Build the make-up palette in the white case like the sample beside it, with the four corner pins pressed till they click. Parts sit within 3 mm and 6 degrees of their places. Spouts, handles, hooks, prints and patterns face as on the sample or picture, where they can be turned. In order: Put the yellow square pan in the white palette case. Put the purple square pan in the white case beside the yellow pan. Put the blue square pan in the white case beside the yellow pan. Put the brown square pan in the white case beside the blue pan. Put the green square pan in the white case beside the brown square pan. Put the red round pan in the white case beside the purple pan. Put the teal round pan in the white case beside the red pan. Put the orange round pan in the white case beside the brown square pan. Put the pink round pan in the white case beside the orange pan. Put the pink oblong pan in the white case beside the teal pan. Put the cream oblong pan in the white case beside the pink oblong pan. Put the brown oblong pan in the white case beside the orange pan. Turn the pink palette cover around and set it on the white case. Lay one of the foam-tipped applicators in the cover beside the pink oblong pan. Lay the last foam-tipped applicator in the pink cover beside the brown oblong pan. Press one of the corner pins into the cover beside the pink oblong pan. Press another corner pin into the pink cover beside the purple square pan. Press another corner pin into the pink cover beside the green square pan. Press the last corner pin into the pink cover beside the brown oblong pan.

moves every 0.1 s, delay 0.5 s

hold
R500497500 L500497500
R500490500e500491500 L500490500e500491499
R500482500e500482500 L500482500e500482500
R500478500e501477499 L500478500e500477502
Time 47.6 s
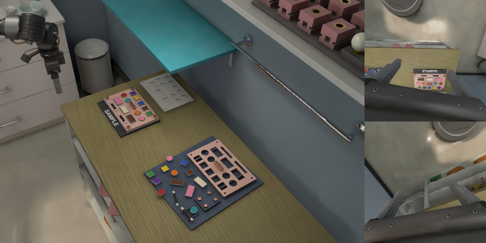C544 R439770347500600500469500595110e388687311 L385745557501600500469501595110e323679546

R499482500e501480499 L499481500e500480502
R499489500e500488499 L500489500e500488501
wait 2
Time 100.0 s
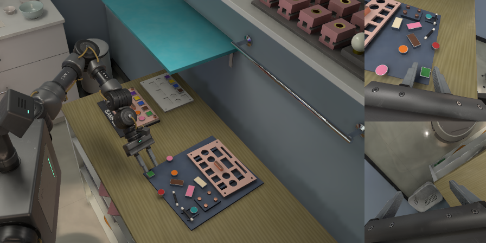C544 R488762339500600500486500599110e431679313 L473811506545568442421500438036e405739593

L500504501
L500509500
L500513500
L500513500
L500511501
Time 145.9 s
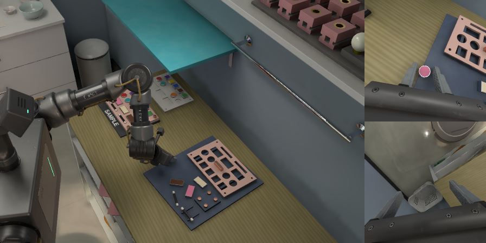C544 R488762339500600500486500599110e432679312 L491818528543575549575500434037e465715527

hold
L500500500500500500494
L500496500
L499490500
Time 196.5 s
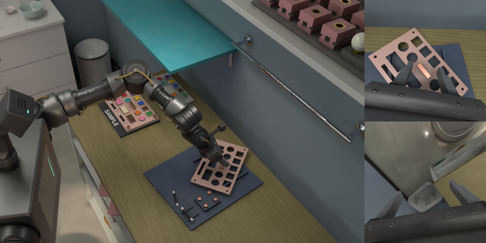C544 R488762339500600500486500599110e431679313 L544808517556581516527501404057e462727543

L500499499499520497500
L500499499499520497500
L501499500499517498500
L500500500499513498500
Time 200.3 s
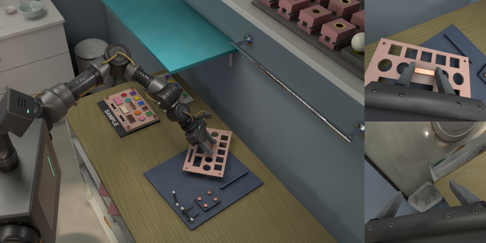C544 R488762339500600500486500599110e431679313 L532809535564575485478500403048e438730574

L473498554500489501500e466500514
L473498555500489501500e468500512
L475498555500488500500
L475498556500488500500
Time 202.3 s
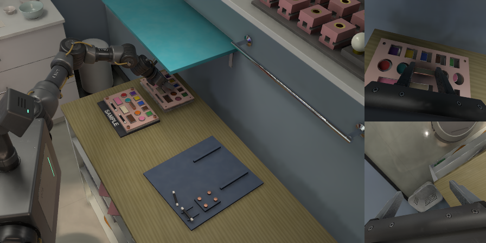C544 R488762339500600500486500599110e431679313 L488812637557575532550500413048e392739596

L501502500
L501504500
L500505500
L499504500
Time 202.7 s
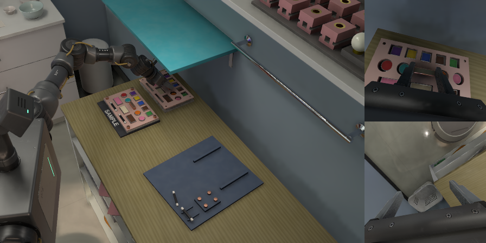C544 R488762339500600500486500599110e431679313 L488812638557575533551500414048e392740596

L499505500
L500505500
hold
hold
L499500500
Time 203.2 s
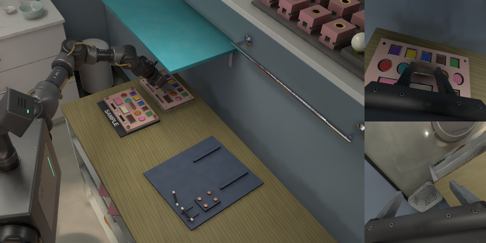C544 R488762339500600500486500599110e431679313 L488814638557575533551500414048e393740596

hold
hold
hold
L499499499
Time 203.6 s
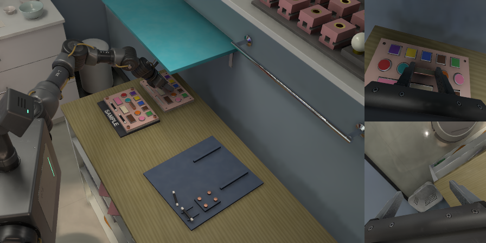C544 R488762339500600500486500599110e431679313 L488815638557575533551500414048e393741596

hold
L499500500
L500500500500501500500
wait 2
L500500500500500500510
L500500500500500500505
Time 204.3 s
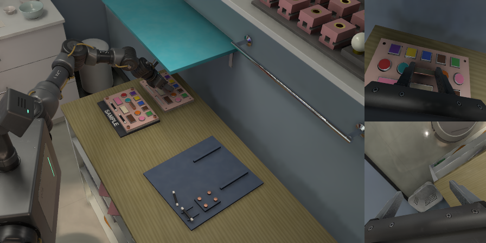C544 R488762339500600500486500599110e431679313 L488815638557575533551500414048e393741596

hold
hold
hold
hold
L500499500
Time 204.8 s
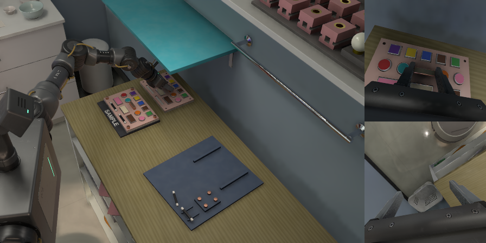C544 R488762339500600500486500599110e431679313 L488815638557575533550500413048e393741596

L500493500
L500487498
L501486491500500501500
L502490481500500501526
L504495468499500501500
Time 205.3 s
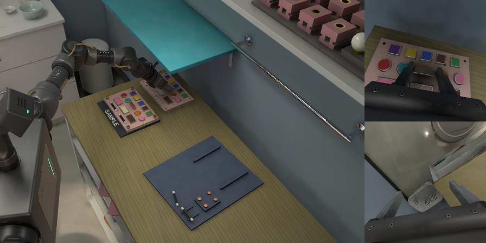C544 R488762339500600500486500599110e431679313 L488815638557575533550500413053e393741596

L506498458499499502500
L507498450
L508499445499500502500e511493498
L507499442e515492498
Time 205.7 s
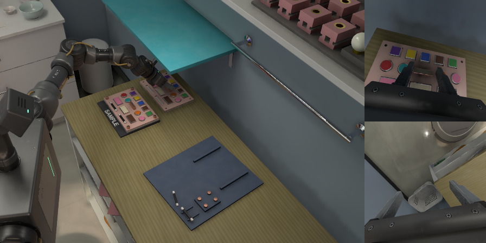C544 R488762339500600500486500599110e431679313 L488812638557575533550500414053e391740596

L508499441499500502500
L507499442499500502500
L508499442498500502500
L507500442498499502500
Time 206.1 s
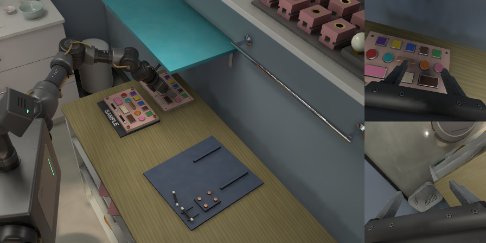C544 R488762339500600500486500599110e431679313 L490810622555577533551500414079e392739596

L508500441499499502500e540489486
L508500442499500502500e545485482
L508500443499500502500
L507500442499500502500
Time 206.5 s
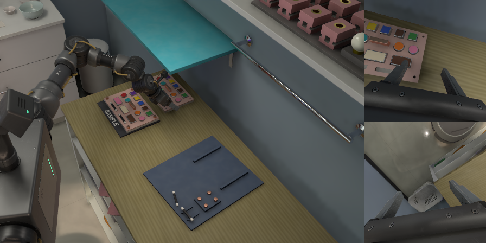C544 R488762339500600500486500599110e431679313 L492810599553578532551500414079e399736595

L507500442499499502500
L508499442499499502500
L508499441498499502500e550487459
L507500442e547479454
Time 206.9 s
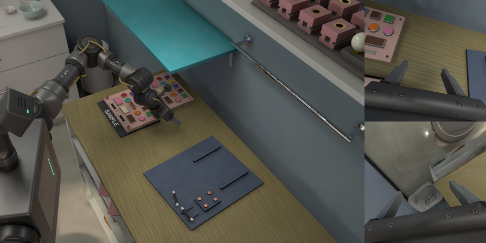C544 R488762339500600500486500599110e431679313 L495810576551580531551500414079e414732590

L507500442499500502500e545479449
L508499442499500502500e542476442
L507500442e537481442
L508499443499499502500e532482439
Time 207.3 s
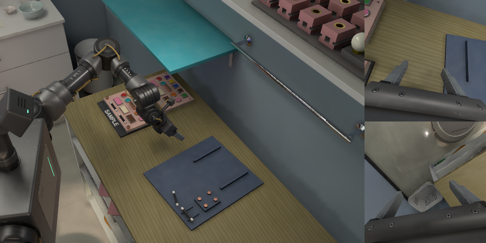C544 R488762339500600500486500599110e431679313 L498810553549582530552500415079e433727578

L507500442e527485440
L508500442499500502500e522489442
L507500443499500502500
L507501443498500502500e514496444
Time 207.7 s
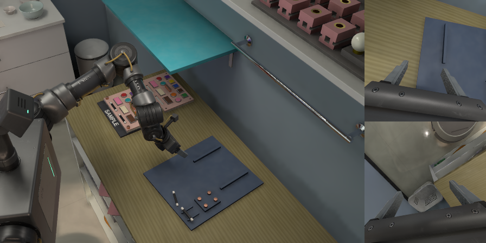C544 R488762339500600500486500599110e431679313 L500810529547583529552500415079e451720558

L507503442e511495441
L507502442499500501500e508498442
L507503443499499502500e506505448
L506503449e503507456
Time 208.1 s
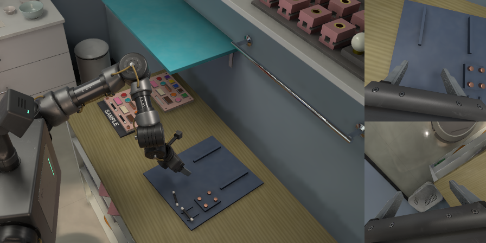C544 R488762339500600500486500599110e431679313 L503810506545585528553500415079e462714533

L506503456498500501500
L504501468499500501500
L503500479499500501500
L501500489
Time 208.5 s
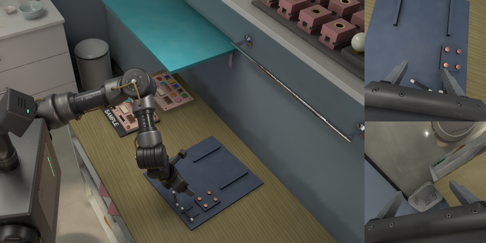C544 R488762339500600500486500599110e431679313 L506811483543586527553500415079e467712510

hold
hold
hold
hold
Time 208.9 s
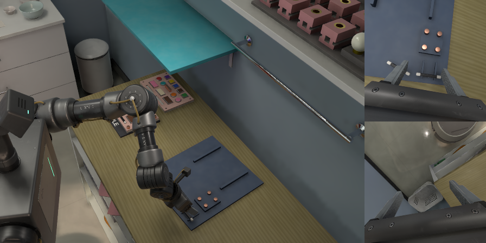C544 R488762339500600500486500599110e431679313 L508812465541587526554500416079e468716494

L500505501500498500500
L501509501500496500500
L501512500500496500500
L501512500500497500500
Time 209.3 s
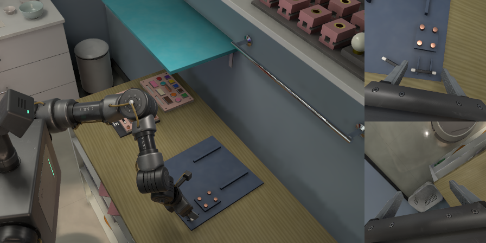C544 R488762339500600500486500599110e431679313 L508812462540588526554500416079e468716492

L500510500
L499507500
L500503500
hold
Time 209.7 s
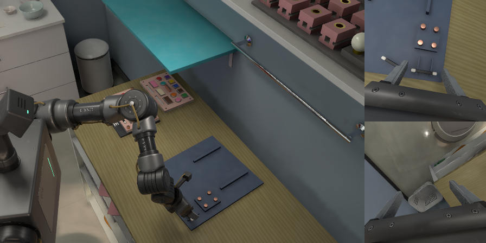C544 R488762339500600500486500599110e431679313 L508814463540588527556500417079e468718492

hold
L499500500500500500497
L499500500500500500496
hold
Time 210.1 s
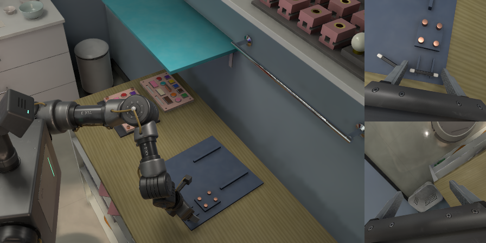C544 R488762339500600500486500599110e431679313 L509818462539588528558500419079e469721490

L500500501500500500497
hold
L500500501500500500497
L500500500
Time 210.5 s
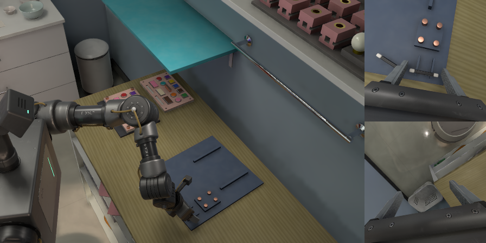C544 R488762339500600500486500599110e431679313 L509818462539588528558500419076e469721490

L500500500500500500497
hold
hold
L500499500
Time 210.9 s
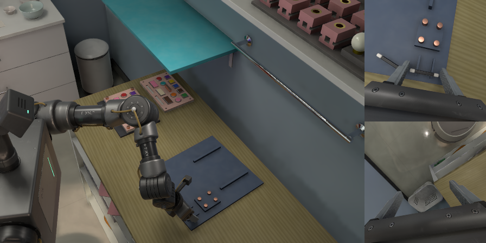C544 R488762339500600500486500599110e431679313 L508818462539588528558500419072e469721490

L500493500
L500487502
L498486509
L495489519
L492493531
L490495542e498487539
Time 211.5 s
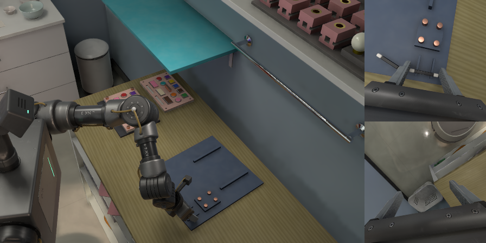C544 R488762339500600500486500599110e431679313 L509818462539588528558500419068e469721490

L487497551500501500500e496488547
L486498555e493489552
L485499559e490492556
L485499558e487493557
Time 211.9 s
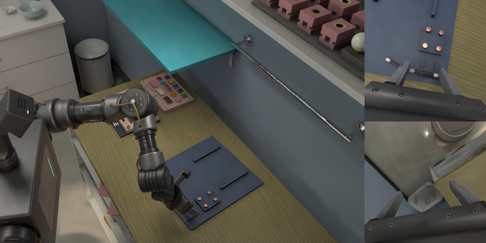C544 R488762339500600500486500599110e431679313 L507813467539588528558500418068e468718494

L485499558500501501500e484495556
L485499558e480496557
L485500558e476498557
L485500558e472501557
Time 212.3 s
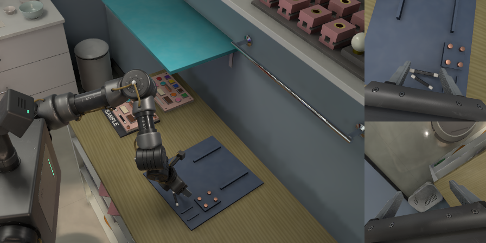C544 R488762339500600500486500599110e431679313 L503812488540588527557500418068e467713512

L485499558500501500500e466508562
L485499559e461514563
L485500559
L486499558e451517557
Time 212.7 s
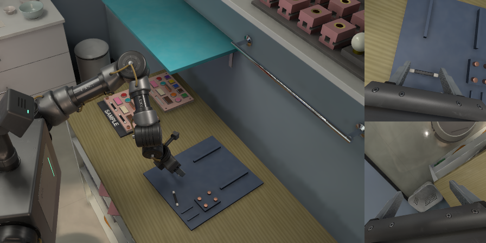C544 R488762339500600500486500599110e431679313 L497811511539588527556500417068e461711535

L486499557e447520553
L485499558500501500500
L485499558e441521542
L485499558e443524535
